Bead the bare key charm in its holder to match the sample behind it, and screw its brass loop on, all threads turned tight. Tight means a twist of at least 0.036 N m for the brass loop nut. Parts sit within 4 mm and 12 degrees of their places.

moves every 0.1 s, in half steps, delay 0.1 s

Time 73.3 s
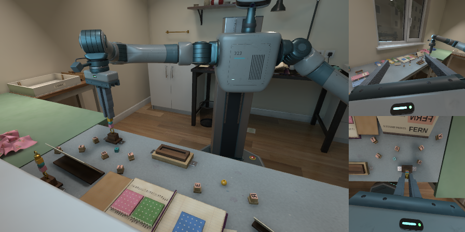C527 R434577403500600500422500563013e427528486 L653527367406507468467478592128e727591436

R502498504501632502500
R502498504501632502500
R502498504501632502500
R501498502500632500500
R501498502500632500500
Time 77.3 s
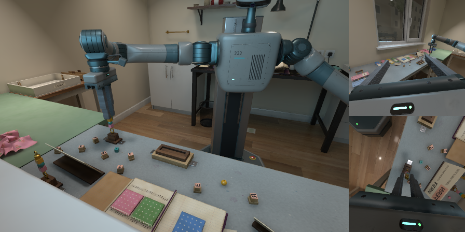C527 R434577403500600500486500401021e427528487 L653527367406507468467478592128e727591436

R501498502500366500500
R501498502500366500500
R501498502500368500500
R501498502500368500500e502496495
R501498502500368500500
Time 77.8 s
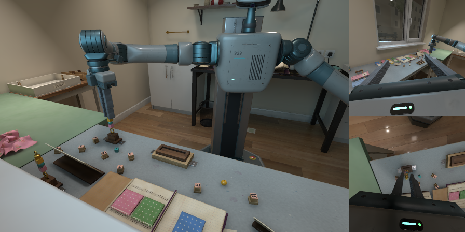C527 R434577403501600500576500435021e427528486 L653527367406507468467478592128e727591436

R501498502498368501500
R501498502498368501500
R501498502500368500500
R501498502500366500500
R501498502500366500500e502494499
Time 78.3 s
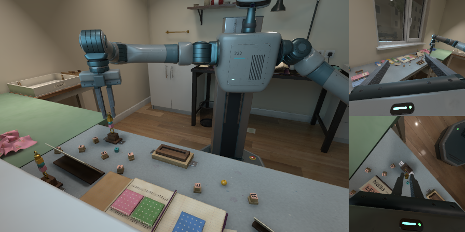C527 R434577404500600500596500528021e427528486 L653527367406507468467478592128e727591436

R501498502498366501500
R501496502498368501500
R502498504500368500500
R501498502500368500500
R501498502500368500500
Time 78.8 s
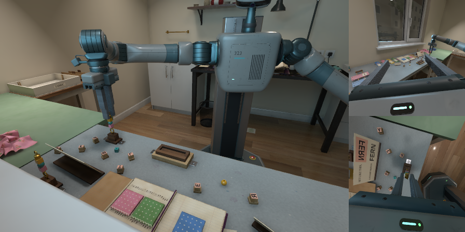C527 R434577404500600500518500598021e427528486 L653527367406507468467478592128e727591436

R503498501498368501500
R501498502498368501500
R501498502498366501500e502496499
R501498502500374500500
R501496502500412500500
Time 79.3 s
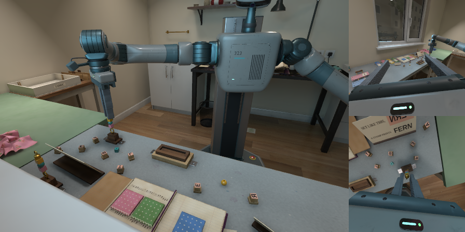C527 R434577404500600500434500575021e427528486 L653527367406507468467478592128e727591436

R501498502500454500500
R501498502
R501498502500498500494
hold
R501498502500502500495
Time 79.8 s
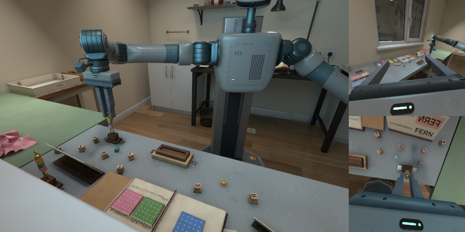C527 R434577404500600500410500544015e427528486 L653527367406507468467478592128e727591436

hold
R501498502500500500496
hold
R501498502500506500496
R501498502500544500504
R501498502500588500500
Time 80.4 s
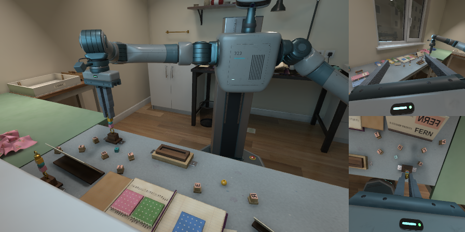C527 R434577403500600500410500545013e427528486 L653527367406507468467478592128e727591436

R501498502500618500500
R501498502500630500500
R501498502501632502500
R502498504501632502500e502496495
R501498502500632500500
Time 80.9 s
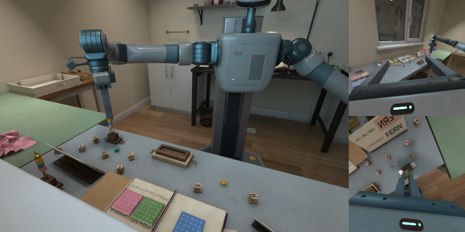C527 R434577403500600500470500595013e427529486 L653527367406507468467478592128e727591436

R501498502500632500500
R501498502500632500500
R502498504500632500500
R502498504500632500500
R502498504502634499500e502496495
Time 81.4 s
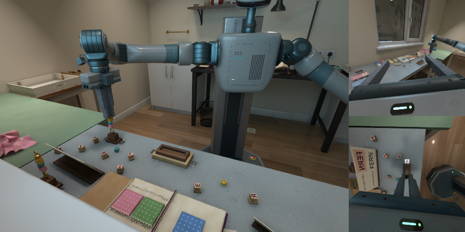C527 R434577403500600500564500577013e427528486 L653527367406507468467478592128e727591436

R501498502502634499500
R501498502502634499500
R503498501500632500500
R503498501500632500500
R501498502500632500500e502494499
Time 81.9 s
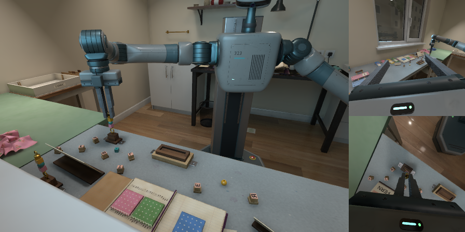C527 R434577403500600500599500487013e427528486 L653527367406507468467478592128e727591436

R501498502500632500500
R501498502500632500500
R501498502500632500500
R501498502500634500500
R502498504500634500500
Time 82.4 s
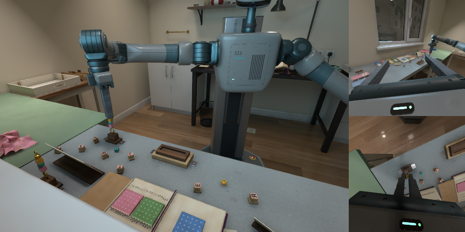C527 R434577403500600500543500410013e427528486 L653527367406507468467478592128e727591436

R502498504500634500500
R502498504500632500500
R501498502500632500500e503492496
R501498502500624500500
R501498502500588500500
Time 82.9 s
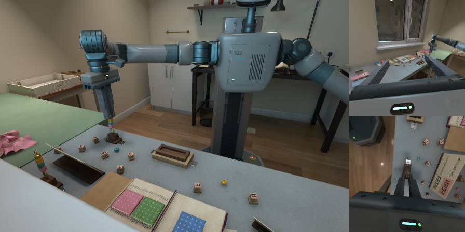C527 R434577403500600500447500415013e427528487 L653527367406507468467478592128e727591436

R501498502500546500500
hold
hold
hold
R501498502500500500510
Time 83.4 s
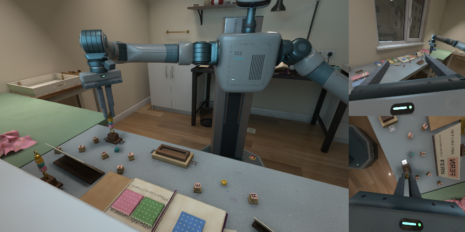C527 R434577403500600500418500442013e427527487 L653527367406507468467478592128e727591436

R501498502500500500508
hold
hold
R501496502500492500500
R502496504500456500500
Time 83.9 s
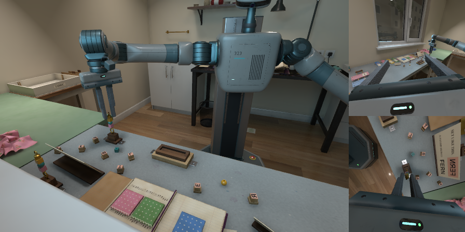C527 R434577403500600500418500442021e427527487 L653527367406507468467478592128e727591436

R502498504500412500500
R501498502500382500500
R501498502500370500500
R501498502500368500500
R501498502500368500500
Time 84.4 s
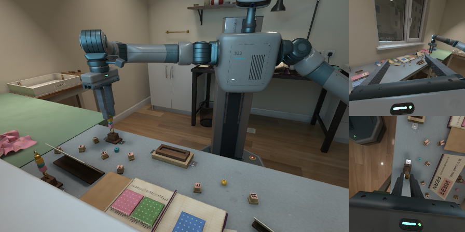C527 R434577403500600500467500406021e427528486 L653527367406507468467478592128e727591436

R501498502500368500500
R501498502500368500500e502496495
R501498502500366500500
R501498502498366501500
R501498502500368500500
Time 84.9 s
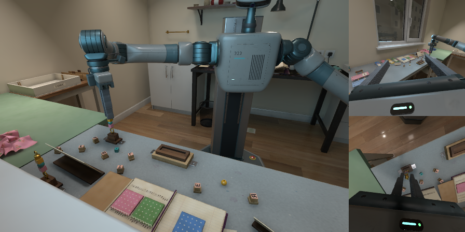C527 R434577403500600500561500421021e427528486 L653527367406507468467478592128e727591436

R501498502500368500500
R501498502500368500500
R503498501500368500500e502496495
R501498502500368500500
R501496502498368501500
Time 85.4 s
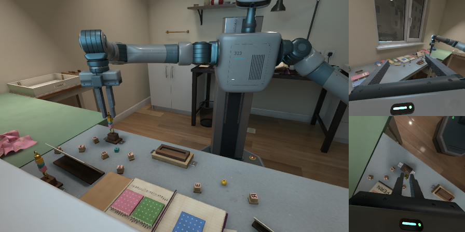C527 R434577404500600501600500509021e427528486 L653527367406507468467478592128e727591436

R501498502498366501500
R501498502500366500500
R501498502500366500500
R501498502500368500500e502496499
R501498502500368500500
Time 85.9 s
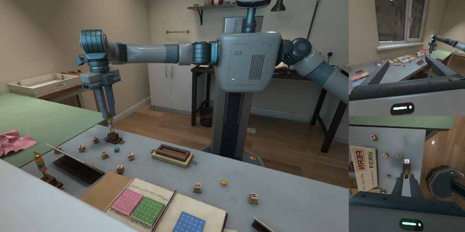C527 R434577403500600500546500589021e427528486 L653527367406507468467478592128e727591436

R501496502500368500500
R501498502500368500500
R501498502500368500500
R501498502498368501500
R501496502498374501500
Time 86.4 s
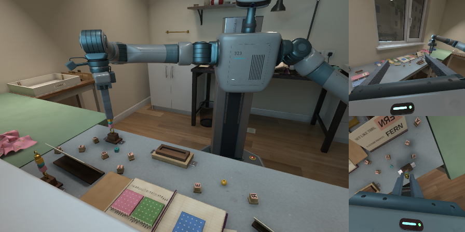C527 R434577404500600501450499587021e427528486 L653527367406507468467478592128e727591436

R501498502500412500500
R501498502500454500500
hold
R501498502500498500494
hold
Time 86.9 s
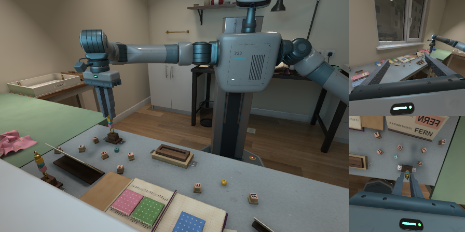C527 R434577403500600500410500544021e427529486 L653527367406507468467478592128e727591436

R501498502500500500495
hold
R503498501500500500496
hold
R501498502500508500496
R501498502500544500504e502492499
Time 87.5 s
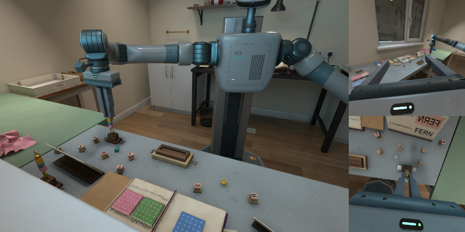C527 R434577403500600500410500544013e427529486 L653527367406507468467478592128e727591436

R501498502500588500500
R501498502500618500500
R501498502500628500500
R501498502500632500500
R502498504500632500500
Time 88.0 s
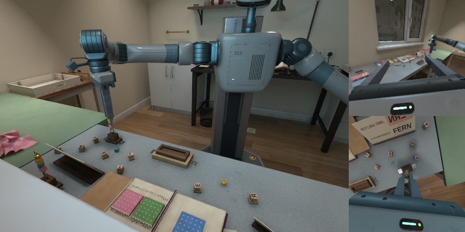C527 R434577403500600500451500587013e427528486 L653527367406507468467478592128e727591436

R502498504500632500500
R502498504500632500500
R501498502500634500500e503492496
R501498502502634499500
R501498502502632499500
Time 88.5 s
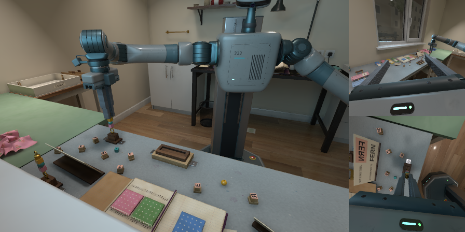C527 R434577403500600499547500588013e427528487 L653527367406507468467478592128e727591436

R501498502502632499500
R502498504500632500500
R502498504500634500500
R502498504500632500500
R501498502502632499500
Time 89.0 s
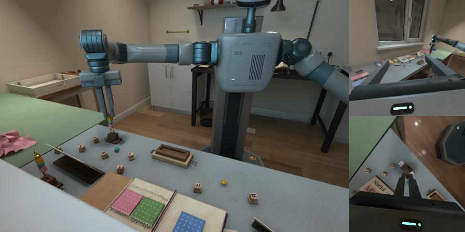C527 R434577403500600500600500507013e427528487 L653527367406507468467478592128e727591436

R501498502500632500500
R501498502500634500500e502494499
R501498502500634500500
R501498502500632500500
R501498502500632500500
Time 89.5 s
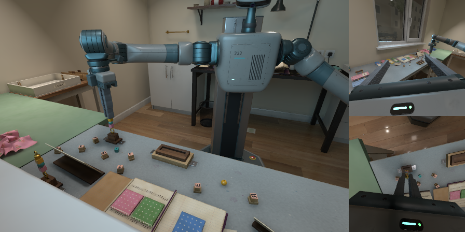C527 R434577403500600500560500420013e427528487 L653527367406507468467478592128e727591436

R501498502500632500500
R501498502500632500500
R502498504500632500500
R502498504500634500500
R502498504500626500500e502494499
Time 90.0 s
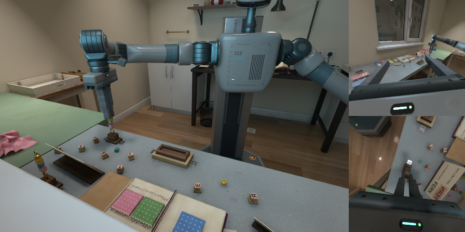C527 R434577403500600500465500406013e427528486 L653527367406507468467478592128e727591436

R501498502500588500500
R501498502500546500500
hold
hold
hold
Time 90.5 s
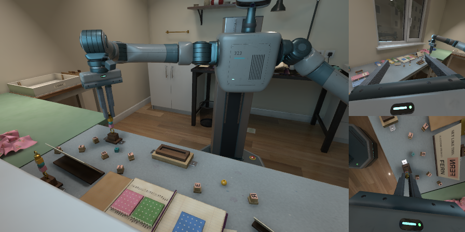C527 R434577403500600500419500442013e427527487 L653527367406507468467478592128e727591436

R501498502500500500519
hold
hold
hold
R501494502
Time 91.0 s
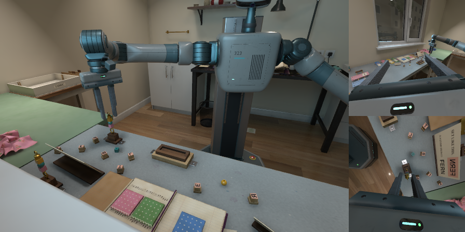C527 R434577403500600500419500442032e427527487 L653527367406507468467478592128e727591436

R501474502500498500500
R501454502500494500500
R504442503500482500500
R504444504500470500500
R504452504500462500500
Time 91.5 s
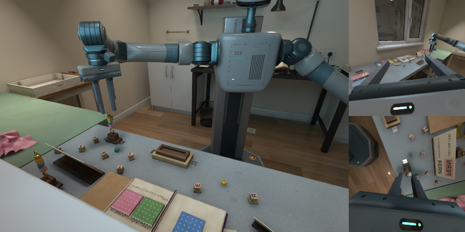C527 R434570404500600500422500437032e427526486 L653527367406507468467478592128e727591436

R505458506500460500500
R506460508500460500500
R509462509500458500500
R510462511500458500500
R513462512500458500500
